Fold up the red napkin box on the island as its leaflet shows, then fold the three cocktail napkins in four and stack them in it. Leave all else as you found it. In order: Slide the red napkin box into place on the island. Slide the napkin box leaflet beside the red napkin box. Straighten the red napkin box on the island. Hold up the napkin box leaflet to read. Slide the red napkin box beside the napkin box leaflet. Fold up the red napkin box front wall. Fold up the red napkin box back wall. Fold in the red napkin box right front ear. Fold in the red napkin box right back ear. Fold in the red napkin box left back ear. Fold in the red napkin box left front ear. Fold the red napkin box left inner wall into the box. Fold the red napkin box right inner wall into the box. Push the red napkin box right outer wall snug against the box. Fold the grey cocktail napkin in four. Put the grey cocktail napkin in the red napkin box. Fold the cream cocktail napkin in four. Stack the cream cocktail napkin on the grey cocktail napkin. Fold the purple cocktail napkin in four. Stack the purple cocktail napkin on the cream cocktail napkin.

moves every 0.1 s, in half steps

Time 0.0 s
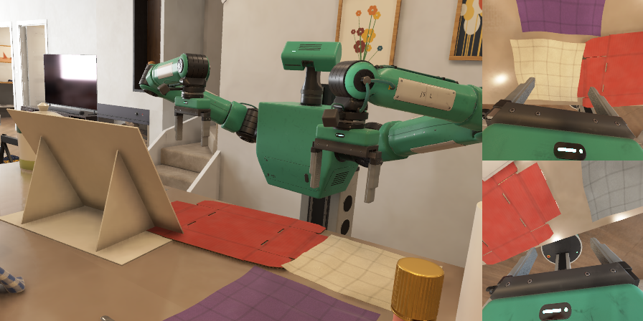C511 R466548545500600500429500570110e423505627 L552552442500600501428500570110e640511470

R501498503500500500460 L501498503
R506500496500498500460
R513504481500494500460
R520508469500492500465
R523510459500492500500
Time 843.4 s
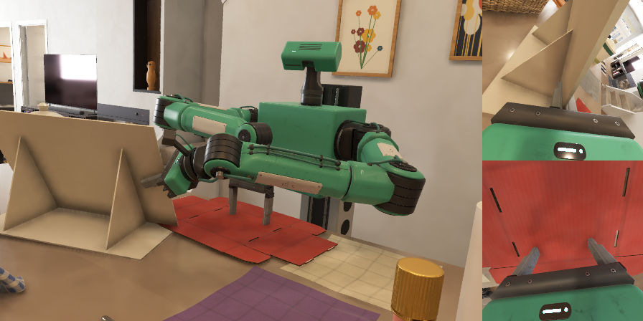C511 R510589506499600499420500561100e446528573 L449560470420541544520450584003e584550459

hold
hold
hold
hold
hold
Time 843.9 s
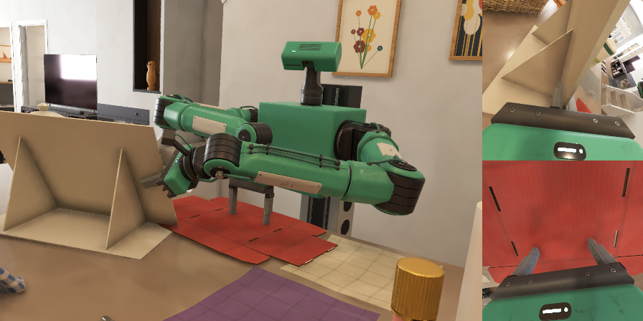C511 R510589506499600498420500560100e446528573 L449560470420540544520450584003e584550459

hold
hold
hold
hold
hold
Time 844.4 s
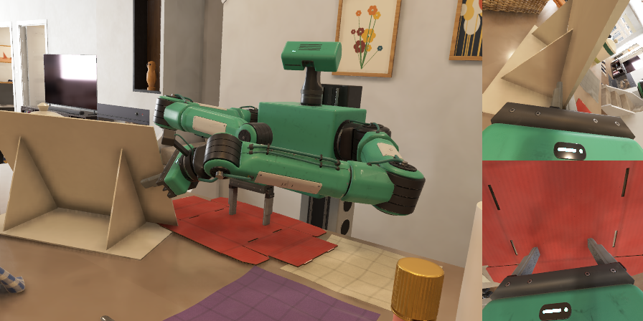C511 R510589506499600499420500560100e446528573 L449560470420541544520450584003e584550459

hold
hold
hold
hold
hold
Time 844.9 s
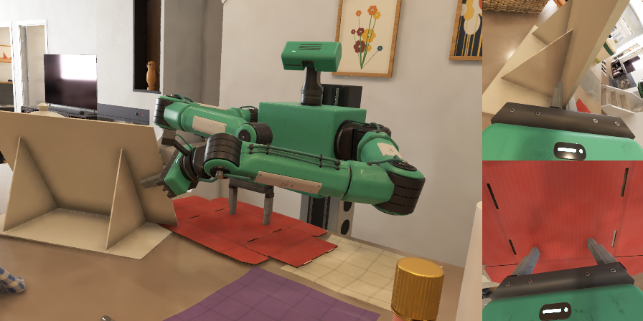C511 R510589506499600498420500561100e446528573 L449560470420541544520450584003e584550459

hold
hold
hold
R501506503
R502512505
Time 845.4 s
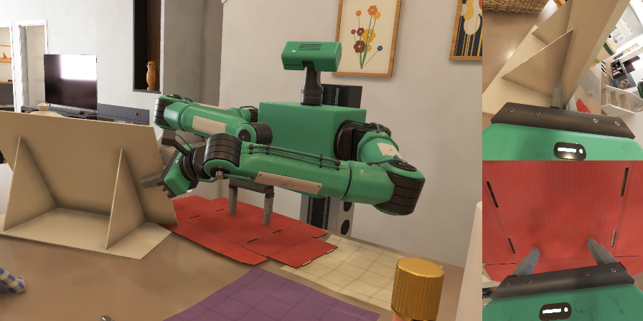C511 R510590506499600498420500561100e446528573 L449560470420541544520449584003e584550459

R504518508
R504522508
R506526508
R507530511
R507532511
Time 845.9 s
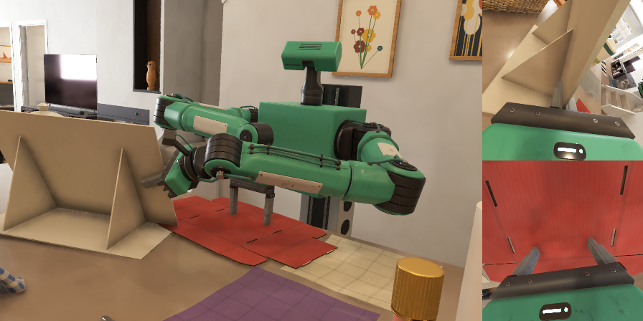C511 R510590506498600498421500561100e446528573 L449560470420541544520450584003e584550459

hold
hold
R507534509
hold
R506536508 L497502501
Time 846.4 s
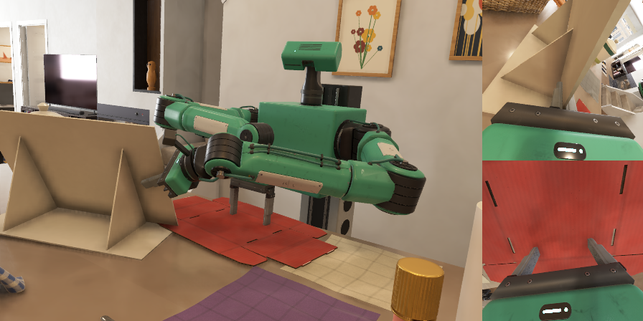C511 R511590506498600498421500562100e446528573 L450560470420541543520450584003e585550459

hold
hold
hold
hold
hold
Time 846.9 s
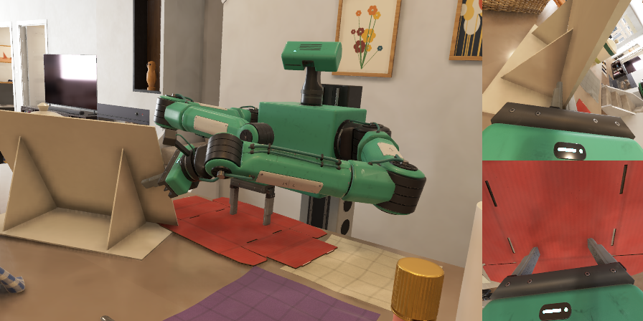C511 R511590506498600498421500562100e446528573 L450560470420541543520450584003e585550459

hold
hold
hold
hold
L496502501
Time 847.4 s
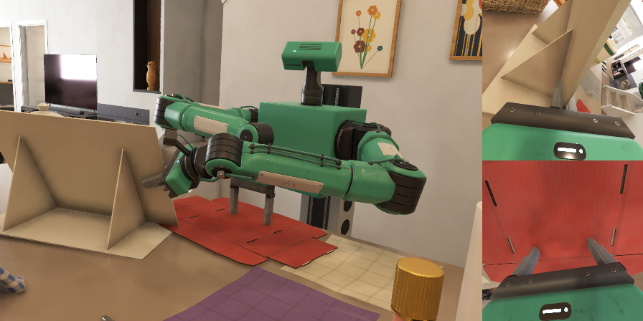C511 R511590506498600498421500562100e446528573 L450560470419541543519450584003e585550459

R506534508 L494504500501504498500
L494504500500506500500
R506536508 L494504500
hold
L492504497500508500500
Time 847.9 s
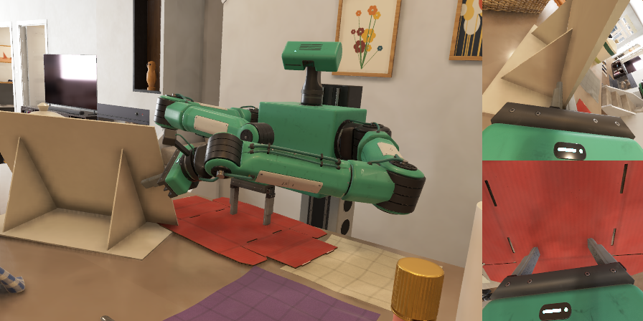C511 R511590506498600498422500562100e446528573 L450560470420541543520450584003e584550459

hold
L492506497
L492506497500508500500
L491506497500508500500
R504538508
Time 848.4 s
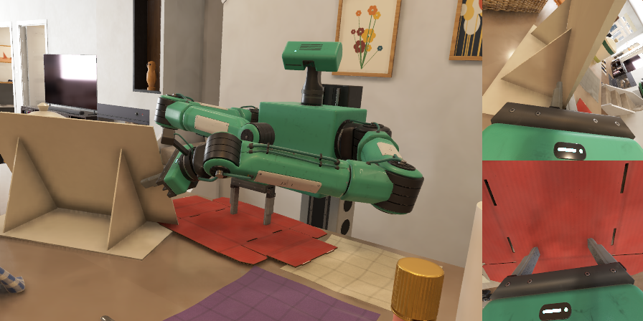C511 R511590507497600497421500562100e446528573 L449560470421542544520450584003e583550459

L491508497500508500500
hold
L489510496501510498500
hold
R504536508 L489510496
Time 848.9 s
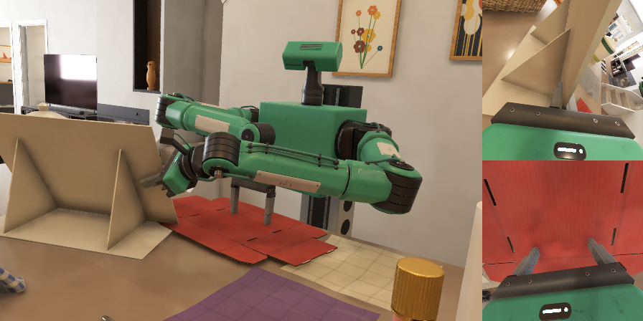C511 R511589507497600497421500562100e446528573 L449560470421542545521450584004e582550459

L489510494502510501500
hold
L489512496
R504538506
R504540506
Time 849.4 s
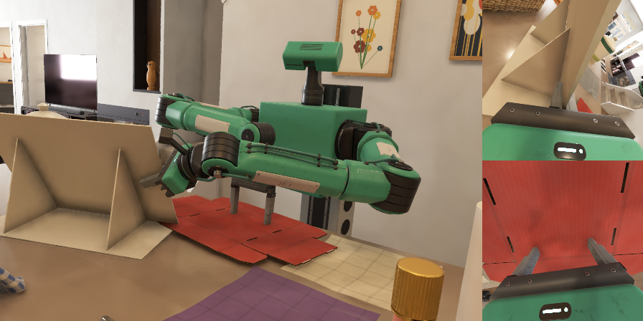C511 R511589507497600497421500562100e446528573 L449560470421542546522450584004e582551460

hold
hold
R504536508 L489512496501510498500
hold
hold
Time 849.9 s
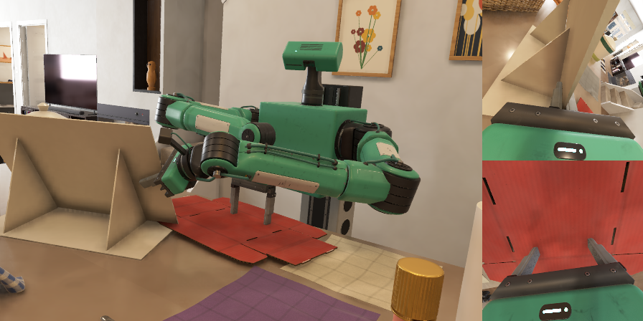C511 R511589507497600497421500562100e446528573 L449559470421541546522450584004e581551460

R504538508
hold
hold
hold
hold
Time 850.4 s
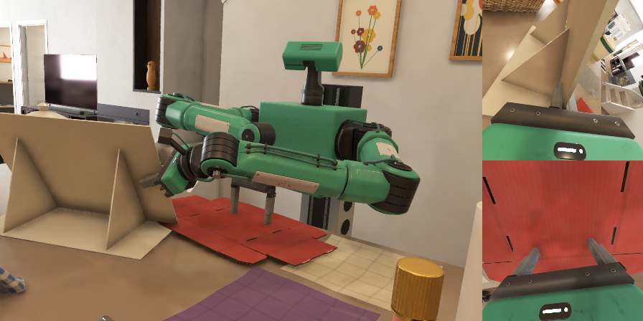C511 R511589507497600496421500562100e446528573 L449560470422542546523450584004e581551460

hold
hold
hold
L491510495503510499500
hold
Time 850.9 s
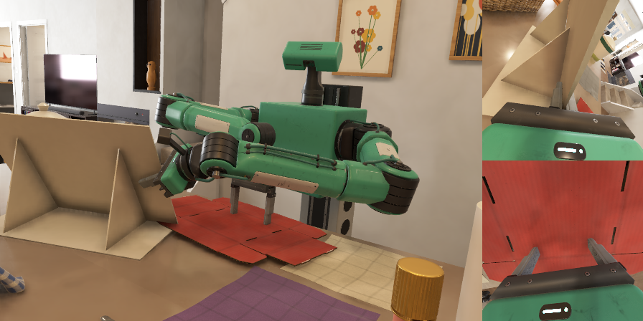C511 R511589507497600497421500562100e446528573 L449559470422541546523450583004e581551460

hold
hold
hold
L491510497503510499500
hold
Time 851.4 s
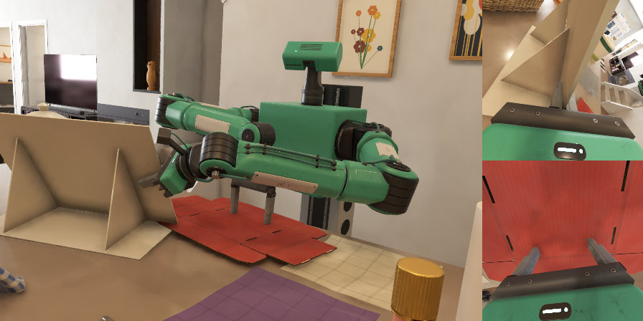C511 R511589507497600497421499562100e446528573 L448559470422541547523450583004e581551460

L491510497500512500500
hold
L491510495
L491510495503510499500
hold
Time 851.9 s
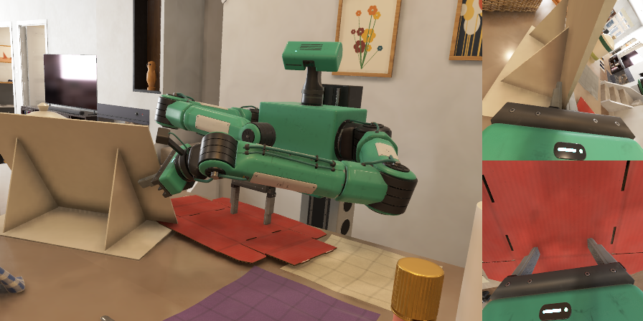C511 R511589507497600497421499561099e446527572 L448559470422541548525450583005e580551460

hold
L491510497503510499500
hold
L491510497503512499500
hold
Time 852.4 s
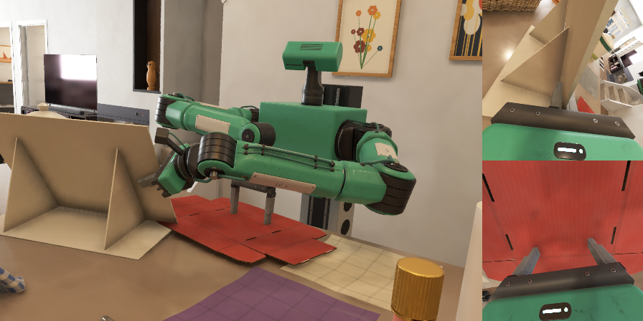C511 R511589507497600497421499561099e446528572 L448559469423541549526450583005e580551460

hold
R504540506
hold
hold
L493510495
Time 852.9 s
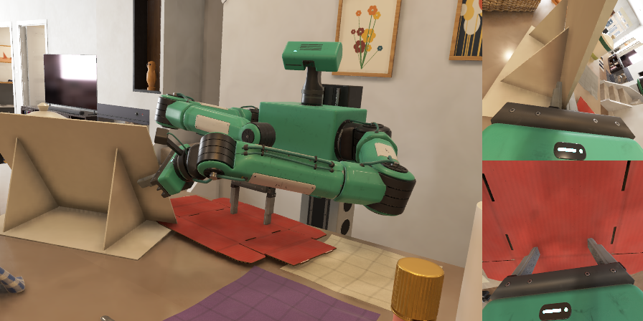C511 R511589507497600496421499561099e446527572 L448559469423541549526450583005e580551460

R504538508
hold
hold
hold
hold
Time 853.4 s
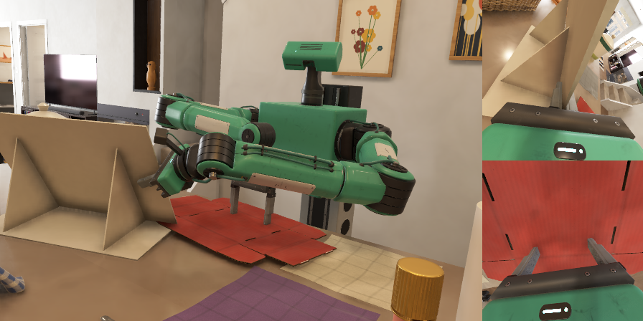C511 R511589507497600497421499561099e446528572 L448559469423541549526450583004e579551460

hold
hold
hold
hold
L492510497501510498500
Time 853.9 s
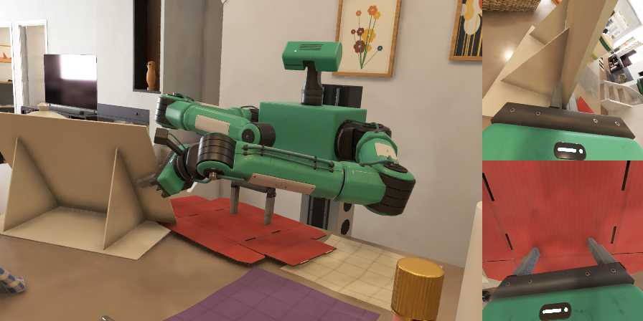C511 R511589507497600497421499561099e446527572 L448559469423541549526450583004e579551460

L492510497501512498500
hold
hold
hold
hold
hold
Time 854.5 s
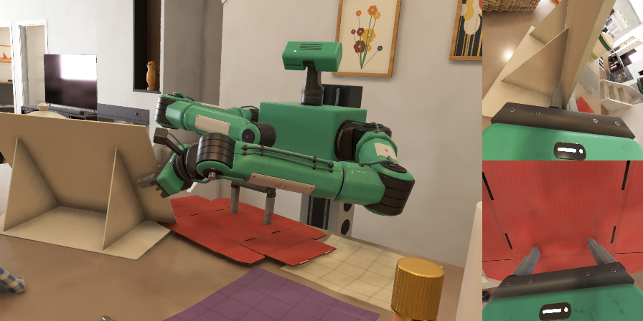C511 R511589507497600497421499561099e446527572 L448559469423541549526450583004e579552460

L492510497503512499500
hold
hold
hold
L493510495503510499500
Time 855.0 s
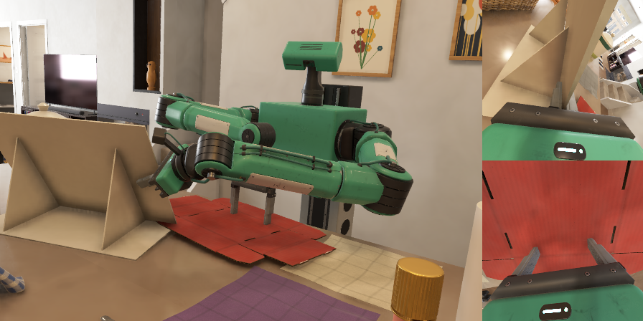C511 R511589507497600497421499561099e446528572 L448559469424541550527450582005e578552460

hold
hold
L492512497501512498500
hold
R504540508
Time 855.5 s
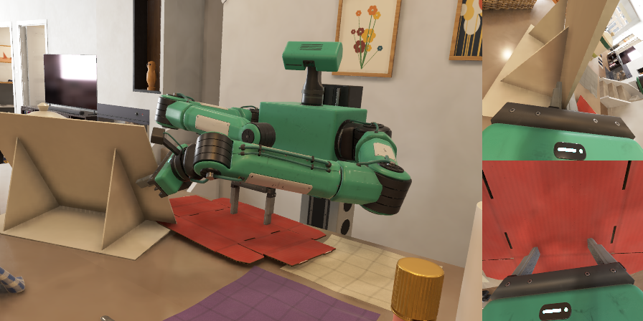C511 R511589507497600497421499561099e446528572 L447559469425542551528450582005e577552461

L491510495
hold
L493510495503510499500
R504538508
hold
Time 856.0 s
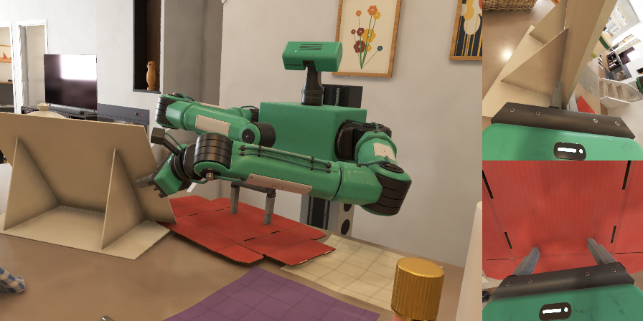C511 R511589507496600497421499561099e446527572 L447559469424541551528450582005e577552461

hold
hold
hold
hold
hold
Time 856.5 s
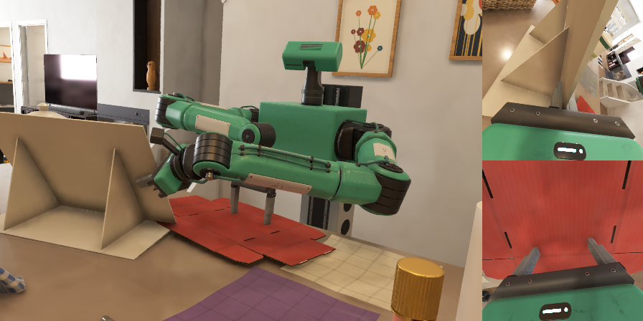C511 R511589507497600497421499561099e446528572 L447559469425541551528450582005e577552461

hold
hold
hold
L493512495501512498500
hold
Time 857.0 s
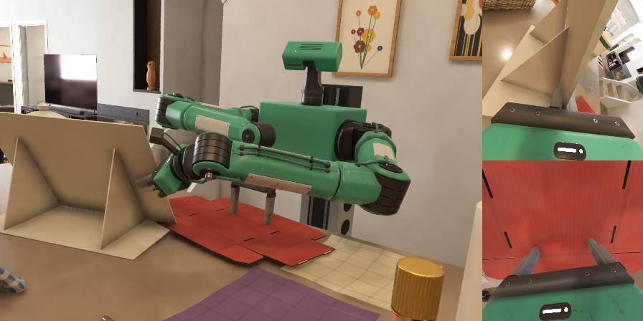C511 R511589507496600497421499561099e446528572 L447559469425541552529450582005e577552461

hold
R504540508
hold
R504538508
L492512497503512499500
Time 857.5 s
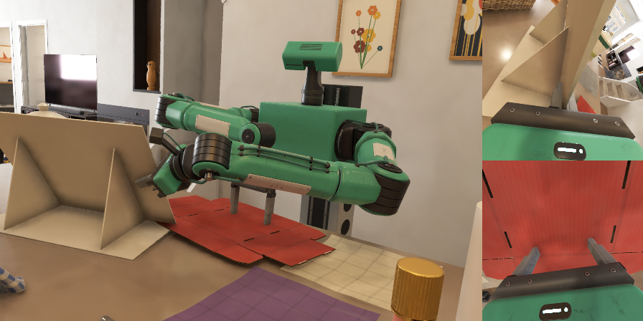C511 R511589507496600496421499561099e446527572 L447559469425541552529450582005e577552461

hold
hold
hold
hold
L493510495
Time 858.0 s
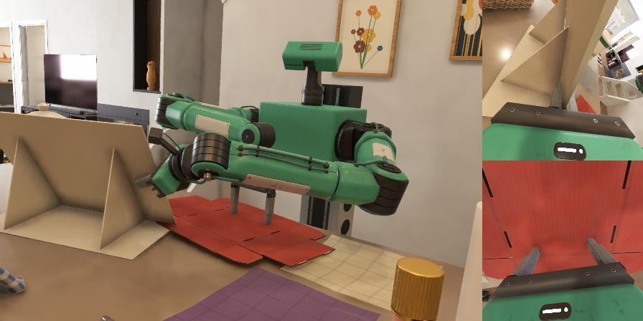C511 R511589507497600497421499561099e446528572 L447559469426541552530450581005e576552461

L493510495503512499500
R504540508
L492512497
R504538508
L493512495
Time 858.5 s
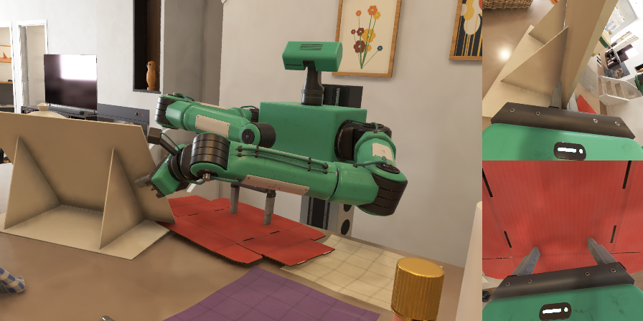C511 R511589507496600497421499561099e446527572 L447559469426541553531450581005e576552461

hold
L493512495
L493512495501510498500
hold
hold
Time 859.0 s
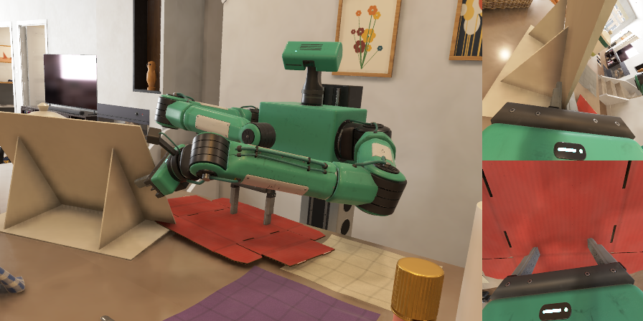C511 R511589506496600496421499561099e446527572 L447559469426541553531450581005e575552461

hold
hold
hold
hold
hold
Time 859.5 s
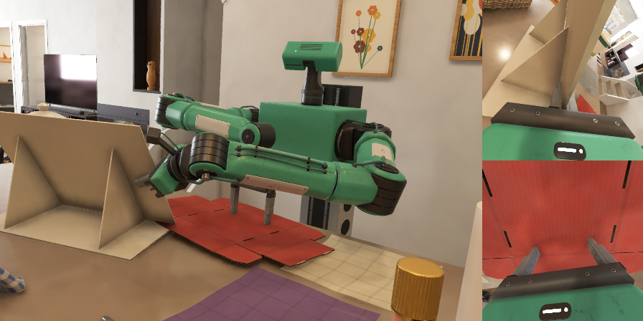C511 R511589506496600497421499561100e446527572 L446559469426541553531450581005e575552461

hold
hold
hold
L493512495501512498500
hold
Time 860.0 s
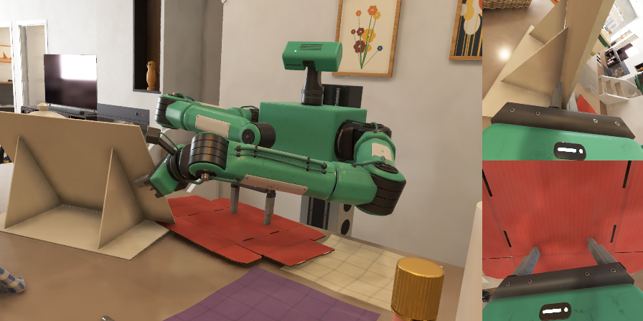C511 R511589507496600496421499561099e446527572 L446559469427541554532450581005e575552461

hold
hold
L493512495503510499500
hold
hold
L493512495
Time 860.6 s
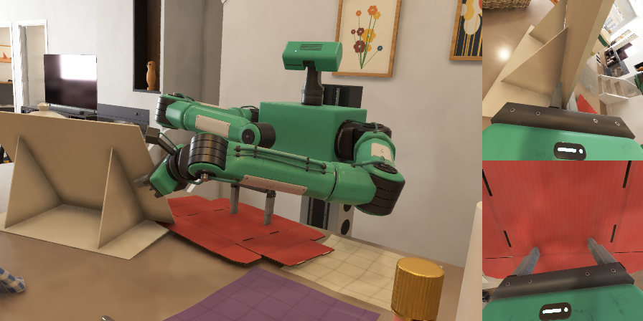C511 R511589507496600497421499561099e446527572 L446559469427541554532450581005e574552462

L493512495501512498500
hold
L491512497
hold
hold
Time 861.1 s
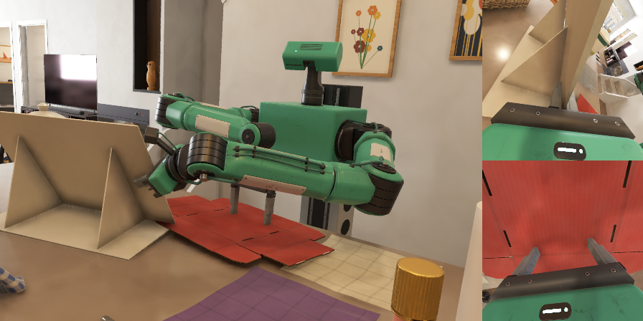C511 R511589506496600496421499562099e446527572 L446559469427541555533450580005e574552462

hold
L492512497503512499500
hold
L491512497
hold
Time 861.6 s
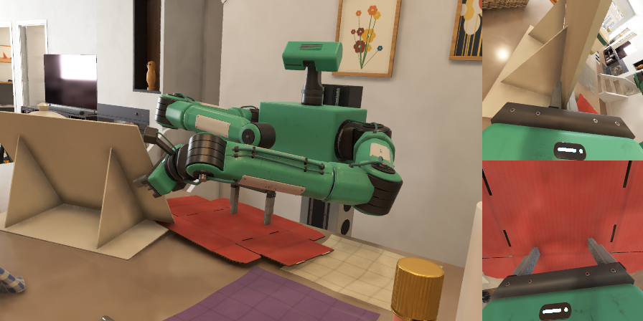C511 R511589506496600496421499562099e446527572 L446559469428541556534451580005e573552462

hold
hold
hold
hold
hold
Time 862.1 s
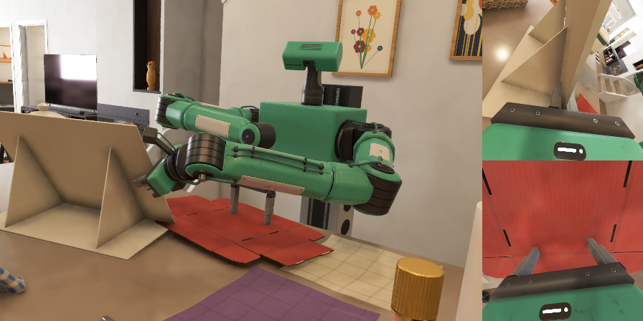C511 R511589506496600496421499562099e446527572 L446559469428541556534450580005e573552462

hold
hold
hold
hold
hold
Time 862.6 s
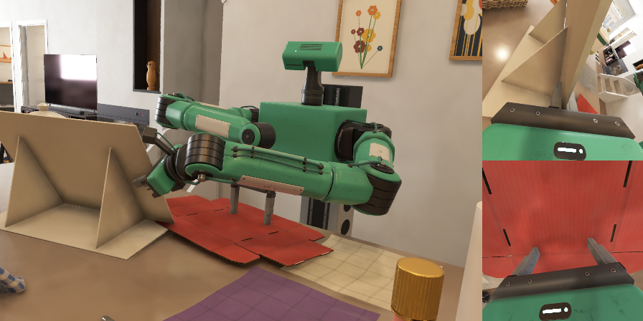C511 R511589506496600496421499562099e446527572 L446559469428541556534450580005e573552462

hold
hold
hold
L493512495501510498500
hold
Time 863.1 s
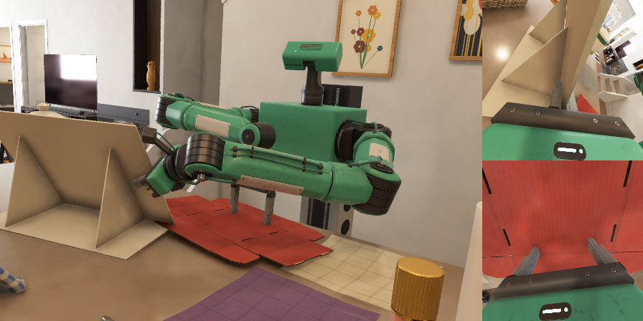C511 R511589506496600496421499562099e446527572 L445559469428541556534450580005e572552462

L493512495503512499500
hold
L493512495
hold
hold
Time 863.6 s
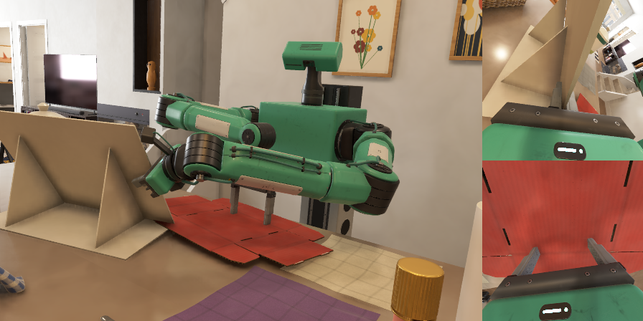C511 R511589507496600497421499561099e446527572 L445559469429541557535450579005e572552462

L493512495
hold
L493512495501512496500
hold
L493512495
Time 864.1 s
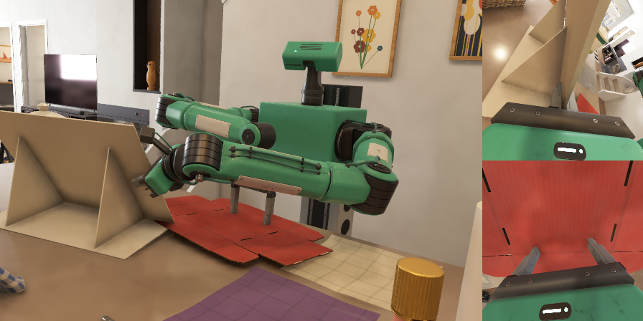C511 R511589507496600497421499562099e446527572 L445559469429541557535450579005e571552462

R504536508
L493512495501512498500
R504538508
hold
hold
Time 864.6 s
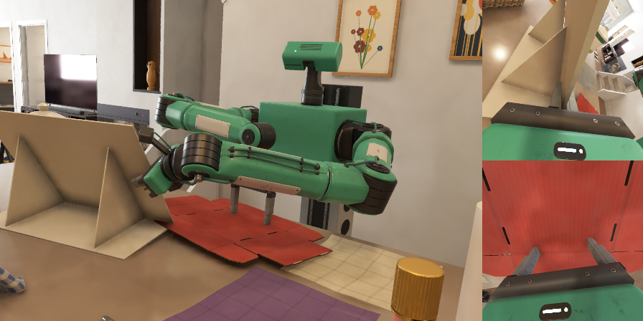C511 R511589507496600497421499561100e446527572 L445559469429541558536451579005e571552463

hold
L493512495501512496500
hold
L495512496
hold
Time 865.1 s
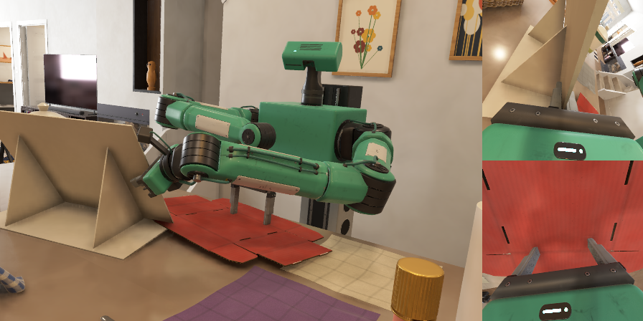C511 R511589507496600496421499562099e446527572 L445559469430541558536451579005e570552463

R504536506
hold
hold
R504538506
hold
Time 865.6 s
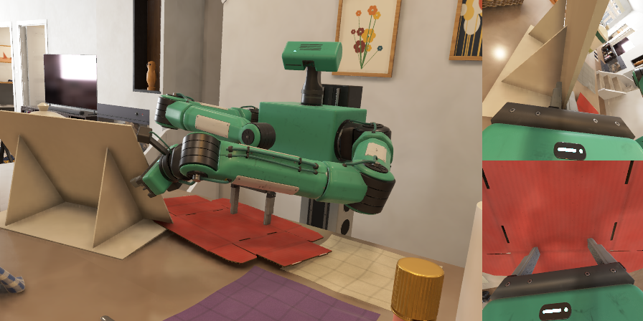C511 R511590507497600497421499561099e446528572 L444559469430541558536450579005e570552463

hold
hold
hold
hold
L496510494503512499500
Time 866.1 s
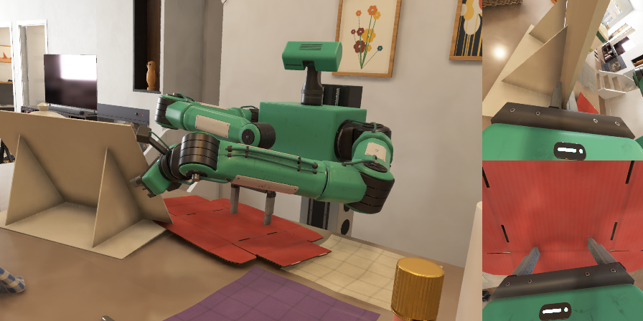C511 R511590507497600497421499561099e446527572 L444559469430541558537450579005e570552463

hold
hold
hold
R502536505
L495512496501512496500
